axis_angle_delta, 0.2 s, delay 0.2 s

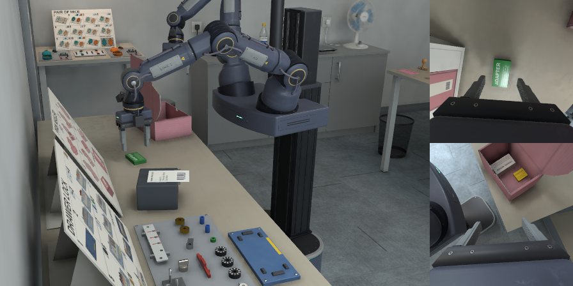R 277 -293 181, 23 40 -89, 87 -50 0, 90. L 647 138 55, 0 0 -100, -100 -4 0, 71. Base. Camera 1228 1613 659, -48 -80 -35, -86 51 1

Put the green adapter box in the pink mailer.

right position: 0.0 0.0 0.0
left position: -0.1 -0.2 -2.5; rotation: 0.06 0.11 -0.99 0.5; gripper: 6.1
base: 0.0 0.0 0.0
